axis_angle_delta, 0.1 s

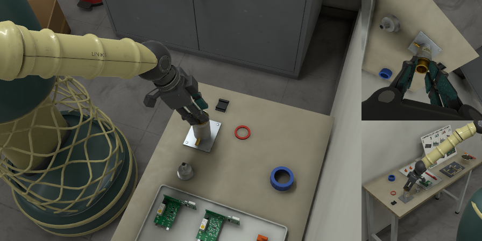R 673 136 118, 30 19 -94, -55 84 0, 28. Camera 1059 -336 1037, -37 39 -84, 83 54 -12

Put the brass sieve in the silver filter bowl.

position: 0.0 0.0 -0.1; rotation: 0.16 0.90 -0.41 0.1; gripper: 4.8
